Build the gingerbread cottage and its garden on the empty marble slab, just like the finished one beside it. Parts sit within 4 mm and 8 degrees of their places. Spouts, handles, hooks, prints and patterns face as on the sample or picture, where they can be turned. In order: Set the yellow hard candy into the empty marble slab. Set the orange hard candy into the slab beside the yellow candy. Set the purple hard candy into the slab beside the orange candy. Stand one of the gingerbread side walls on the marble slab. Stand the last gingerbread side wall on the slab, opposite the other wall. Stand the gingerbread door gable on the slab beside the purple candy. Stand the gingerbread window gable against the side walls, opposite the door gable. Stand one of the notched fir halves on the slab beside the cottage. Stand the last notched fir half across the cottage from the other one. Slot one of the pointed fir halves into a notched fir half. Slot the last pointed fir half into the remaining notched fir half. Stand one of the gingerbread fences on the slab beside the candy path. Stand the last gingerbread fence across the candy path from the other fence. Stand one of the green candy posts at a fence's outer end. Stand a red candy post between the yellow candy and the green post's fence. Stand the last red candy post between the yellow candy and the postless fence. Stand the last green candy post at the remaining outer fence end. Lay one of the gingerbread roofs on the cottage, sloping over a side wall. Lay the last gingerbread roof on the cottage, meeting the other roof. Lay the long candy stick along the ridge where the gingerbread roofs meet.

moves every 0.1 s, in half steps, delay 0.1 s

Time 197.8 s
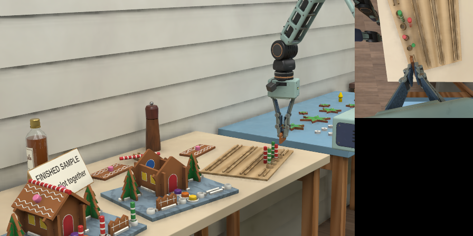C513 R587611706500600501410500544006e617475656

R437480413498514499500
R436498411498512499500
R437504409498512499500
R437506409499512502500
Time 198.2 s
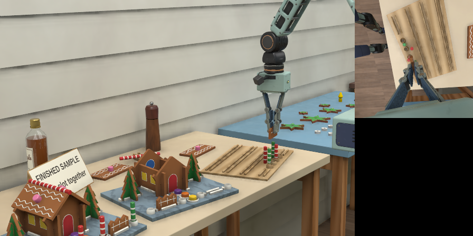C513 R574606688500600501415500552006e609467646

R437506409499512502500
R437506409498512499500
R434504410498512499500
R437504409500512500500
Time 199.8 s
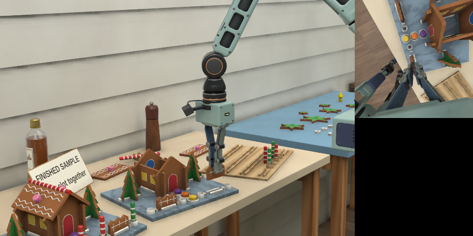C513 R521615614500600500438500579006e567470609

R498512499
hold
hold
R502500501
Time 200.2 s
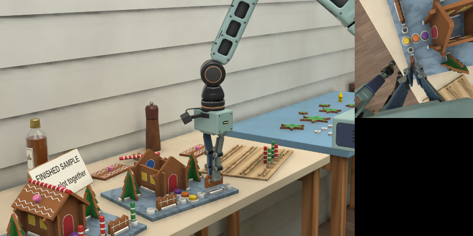C513 R521618613500600500438500579006e565472609

hold
hold
hold
R501508503
R502516507
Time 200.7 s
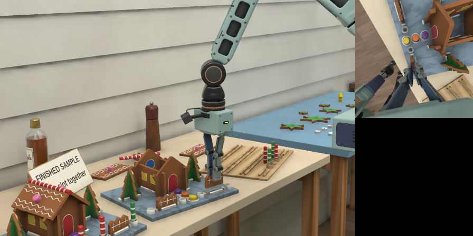C513 R521618613500600500438500579006e565472609

R502518507
R501516503
R501516498
R501516498
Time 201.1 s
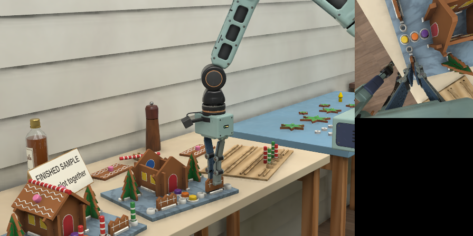C513 R521622614500600500438500579006e563475610

R500516500
R500520500
hold
hold
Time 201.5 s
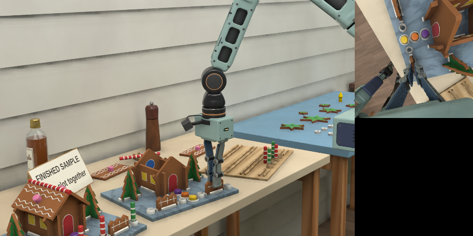C513 R521624614500600500438499579006e562476610

R502508501
R502504501
hold
hold
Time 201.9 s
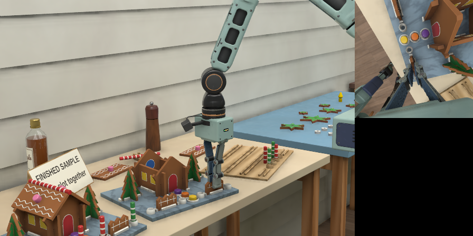C513 R521624614500600500438499579006e562476610

R502504501500500500511
hold
hold
hold
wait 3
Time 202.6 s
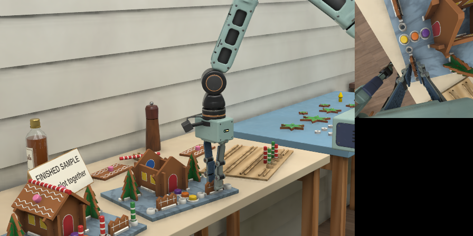C513 R521624614500600500438500579018e562476610

hold
R500482500500500500508
R503464503e521474491
R515448517500496500500
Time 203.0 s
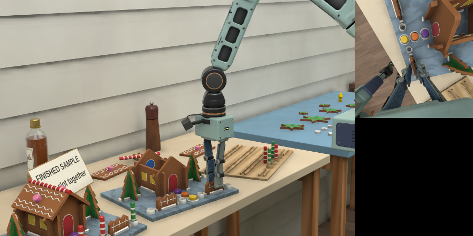C513 R521622614500600500438499579020e562475610

R528440534501492498500
R544454558501486498500
R558474572500482500500
R564484578500480500500
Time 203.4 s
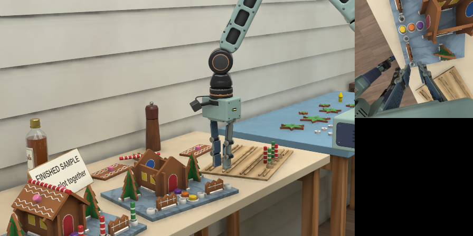C513 R529611623500600501432499573026e572467612

R563484580500480500500
R563484580500480500500
R564486578501480498500
R563486580501480498500
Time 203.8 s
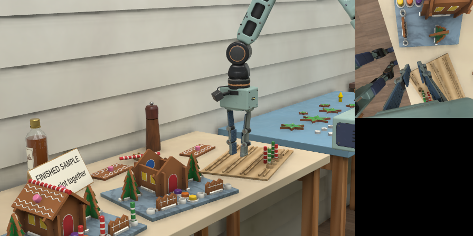C513 R543608641499600501422499562026e584463623

R563484580500480500500
R565484581500480500500
R564484578501480498500
R562486578501480498500
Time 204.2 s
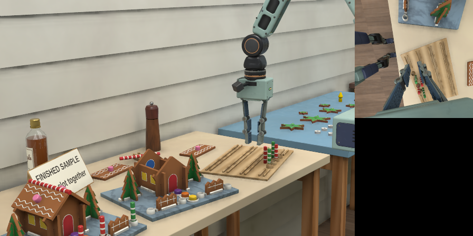C513 R557604658500600500413499550026e596461631

R559488574501482498500
R549500562500486500500
R534514541500490500500
R517518522
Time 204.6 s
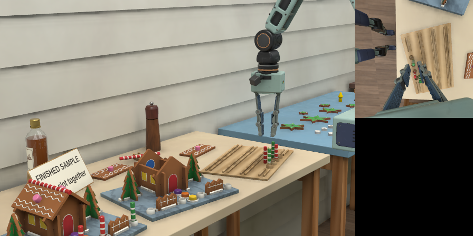C513 R569603672500600500408500539026e607461638

R505516508
R499510502
R500506500
hold
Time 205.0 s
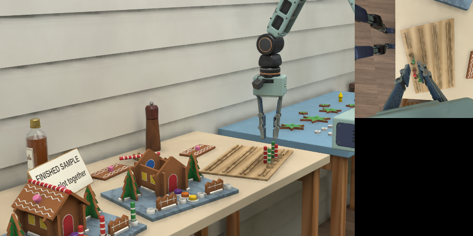C513 R570606674500600500407500538026e607463641

hold
hold
R499518497
R500538496
R499552497
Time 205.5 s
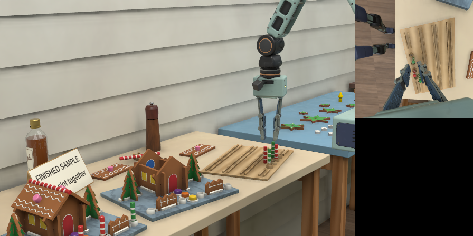C513 R570608674500600500407500538026e606464642

R501554498500498500500
R500540500
R500524500
R500510500
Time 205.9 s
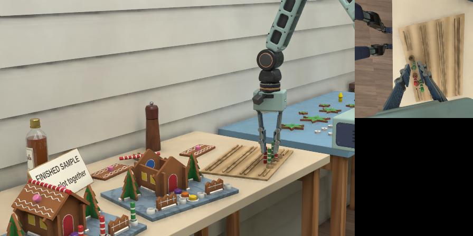C513 R570618673500600500407500537026e601470647

hold
hold
hold
R500498500500500500482
hold
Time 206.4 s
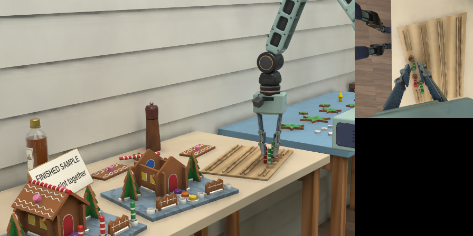C513 R570619673500600500407500537026e600471648

R500500500
hold
hold
hold
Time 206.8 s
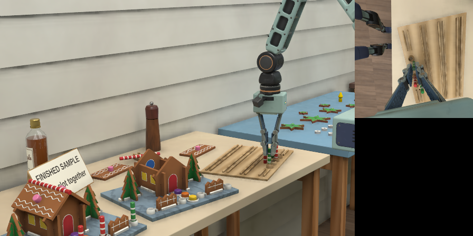C513 R570619673500600500407500537010e601471648

hold
hold
R500482500
R497462497
R483444483
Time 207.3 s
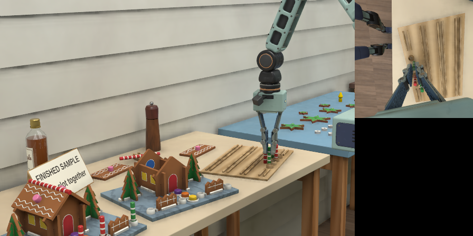C513 R570617673500600500407500537010e601470647

R463438462
R443458442
R429482428
R423498421
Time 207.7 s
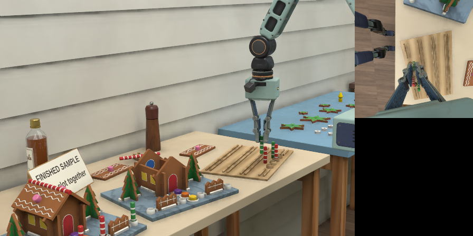C513 R561606664500600501407500537010e602463638

R423498421
R424498419
R423498421
R421498420e449506461
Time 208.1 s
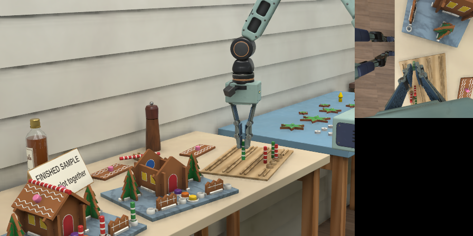C513 R544606647500600501407500537010e591463630

R421498420e449508459
R423498421
R425498422
R423496421
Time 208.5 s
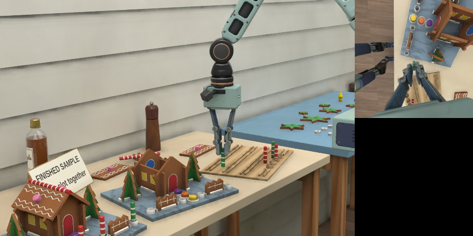C513 R527605630501600501407500537010e580465622

R423496421
R423496421
R423498421
R423498423
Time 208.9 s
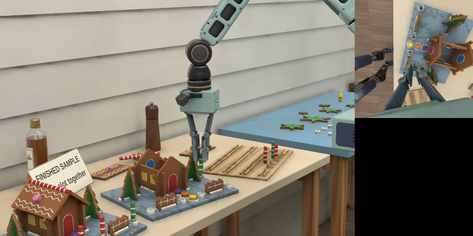C513 R510605612501600501407500537010e570469614

R423498423
R423498421
R423498421
R425500422499502502500
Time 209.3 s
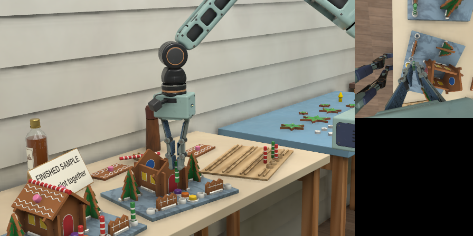C513 R493604595501600501407500537010e560476605

R427504427
R443524442
R463540462
R481538482
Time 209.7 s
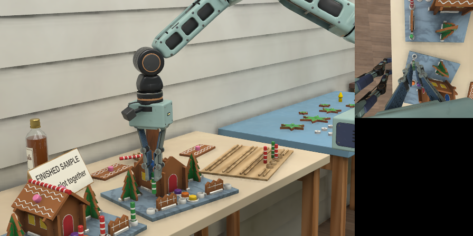C513 R479608581501600501407501537010e551487597

R493524495
R500512500
R502506501
hold
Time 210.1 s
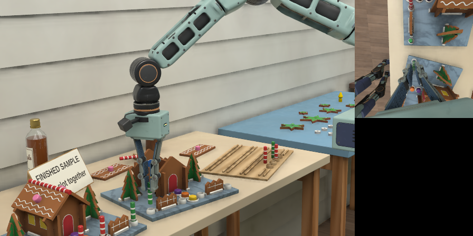C513 R478612579500600500407500537010e548492595

hold
hold
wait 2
R499508502
R499516504
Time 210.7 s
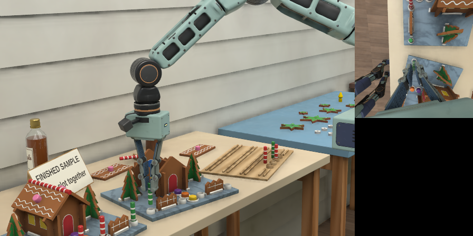C513 R478612580500600500407500537010e548492595

R499518502
R500514500
R500512500
R500512500
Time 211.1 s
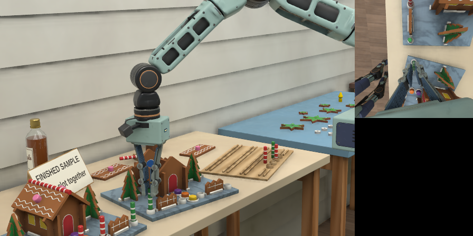C513 R478616580500600500407500537010e547494595

R500514500
R500516500
R500518500
R500516500
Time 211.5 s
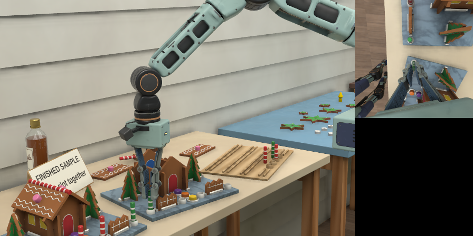C513 R478618580500600500407500537010e546495595

hold
hold
R500506500
R500504500
R500502500
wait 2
R500502500500500500511
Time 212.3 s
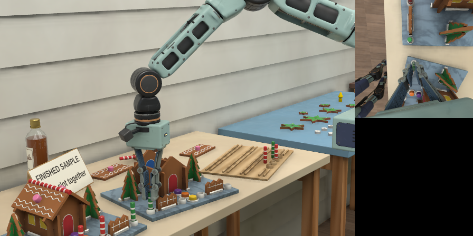C513 R478618580500600500407500537010e546495595

hold
hold
hold
hold
hold
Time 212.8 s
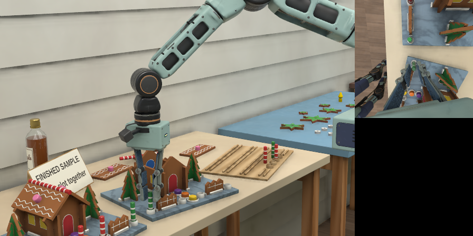C513 R478619580500600500407500537021e546496595

R499480502500498500504
R502460505
R519446522
R541446544
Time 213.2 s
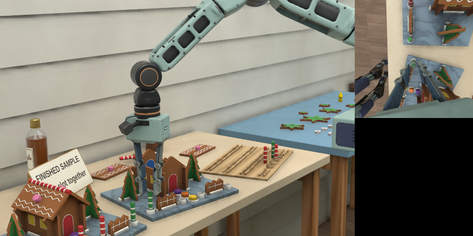C513 R478613581500600500407500537025e547493596

R556462565
R568484578
R573496582
R573496584
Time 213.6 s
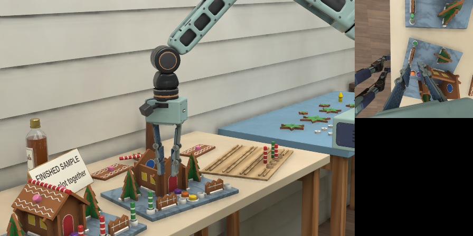C513 R491606595499600500407499537025e556480603

R572494581
R572494581
R573494584
R573496584
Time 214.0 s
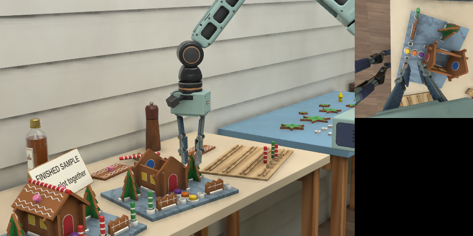C513 R507605613499600500407499537025e566472613

R573496582
R572494581
R573494584
R573496584
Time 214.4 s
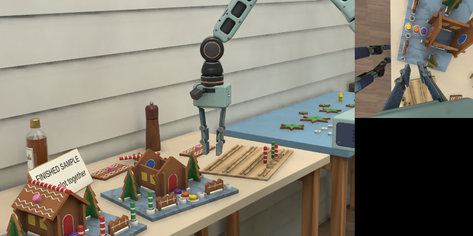C513 R523604631499600500407499537025e577466622

R572496581
R573494582
R573494584e543490521
R573494584e543492523
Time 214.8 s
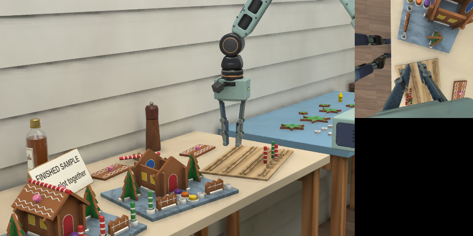C513 R539603649499600500407500537025e588463629

R572494581e545496528
R575494585e547498529
R573496584e547500529
R568496580e542504529
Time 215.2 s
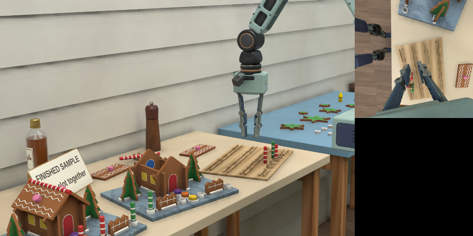C513 R556602668500600500407500537025e598462635

R558506567e532508527
R544516551e520512527
R525520529e507512520
R509518510e498510510
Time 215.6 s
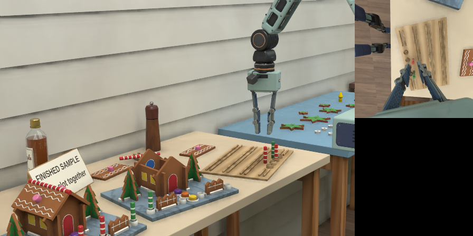C513 R567604681500600500407500537025e606464642

R502512501e494506504
R500506500e496502500
Re497500501
hold
